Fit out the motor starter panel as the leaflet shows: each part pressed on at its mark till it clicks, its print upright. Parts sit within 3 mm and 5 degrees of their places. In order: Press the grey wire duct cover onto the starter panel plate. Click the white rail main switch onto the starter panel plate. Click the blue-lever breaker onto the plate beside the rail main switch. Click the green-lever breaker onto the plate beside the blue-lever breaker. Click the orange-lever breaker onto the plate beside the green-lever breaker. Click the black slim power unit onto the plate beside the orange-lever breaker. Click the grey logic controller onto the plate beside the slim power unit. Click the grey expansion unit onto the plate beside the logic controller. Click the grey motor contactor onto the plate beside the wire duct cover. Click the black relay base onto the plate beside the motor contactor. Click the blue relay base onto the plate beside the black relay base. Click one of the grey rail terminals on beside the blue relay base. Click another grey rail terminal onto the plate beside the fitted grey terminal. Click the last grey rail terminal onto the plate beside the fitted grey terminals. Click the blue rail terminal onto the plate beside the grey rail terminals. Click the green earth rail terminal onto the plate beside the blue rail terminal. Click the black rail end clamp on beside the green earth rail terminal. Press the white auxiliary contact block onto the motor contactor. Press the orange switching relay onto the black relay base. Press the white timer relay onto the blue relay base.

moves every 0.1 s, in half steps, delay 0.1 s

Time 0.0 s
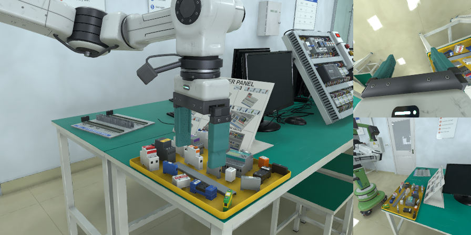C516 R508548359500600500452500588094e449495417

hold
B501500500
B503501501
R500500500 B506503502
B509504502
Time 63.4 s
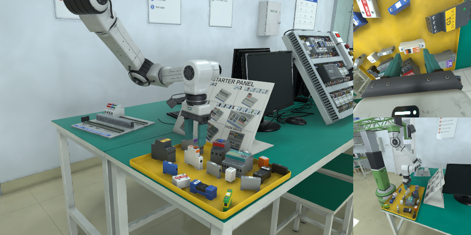C516 R514586470500600500442500582057e464531535

R500540500
R500532500
R499520502
R500510500
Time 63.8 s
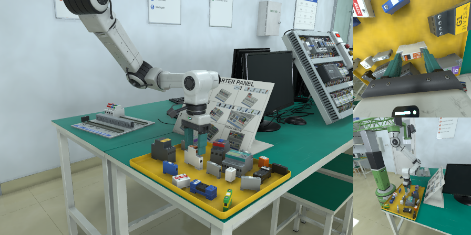C516 R514591470500600500442500582057e462533534

hold
hold
R500498500500500500460
R500500500500500500460
R500500500500500500460
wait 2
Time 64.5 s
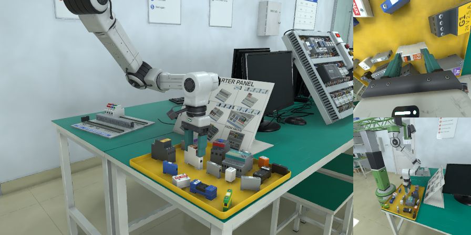C516 R514592470500600500442500582057e462533534

R500500500500500500460
R500500500500500500460
R500500500500500500490
R500500500500500500490
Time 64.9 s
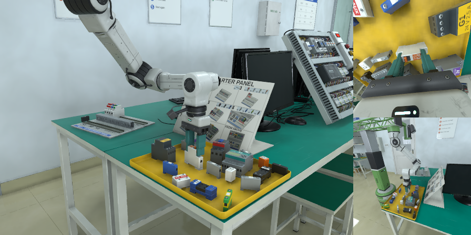C516 R514592470499600500442500582044e462533534

R500500500500500500490
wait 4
R496478505500502500500
R488456516500504500500e500480524
R472446547500510500500e478466550
R453450578500520500500e448454572
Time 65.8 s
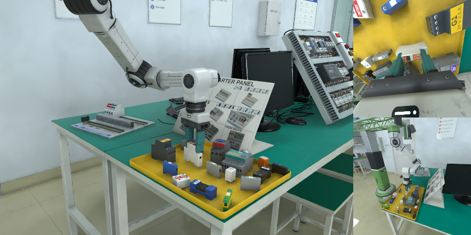C516 R513586472500600500444500583044e460530539

R439462598500526500500e421444582
R431476607500528500500e404438581
R430486611500528503500e393432574
R429492613500528503500e388426562
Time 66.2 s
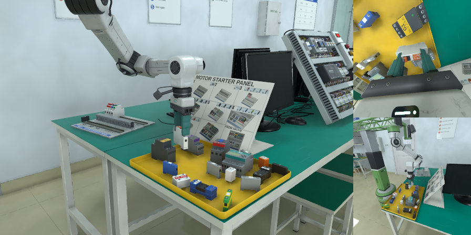C516 R498579496500600500463500593044e440517556

R430496611500528500500e386420552
R429498613500528500500
R430496611500528500500
R430496611500528500500
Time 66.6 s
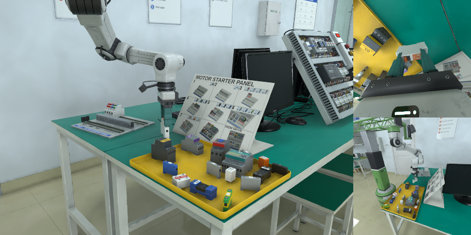C516 R485579517500600500480500598044e416500564

R430498611502528501500
R431496613502528501500
R431496613500528500500
R430496614500528500500e413456475
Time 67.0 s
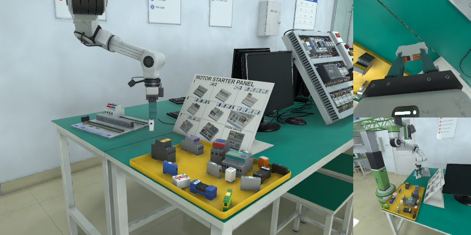C516 R468578543500600500503500600044e396484563

R429498613500528500500e415484463
R430498611502528501500e425498461
R430498611503528500500e442490469
R433496611501530498500
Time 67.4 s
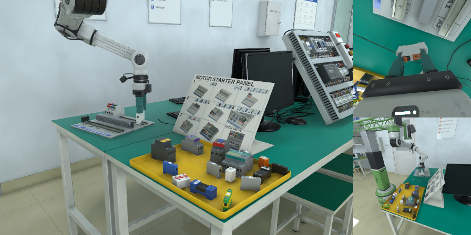C516 R453578567500600500523500597044e380482556

R431496613500530500500
R430498611500528500500
R430500611502528501500
R433504608503528500500e495504496
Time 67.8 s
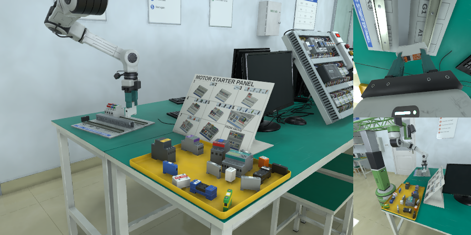C516 R440578587500600499540501592044e376480553

R439508598501526498500e506510502
R446512583500522500500
R458522567502518501500
R468530552502514501500
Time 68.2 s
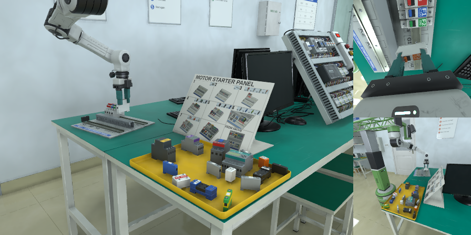C516 R427580607500600499555500583044e378484554

R482528532502510501500
R494524513
hold
R501504498
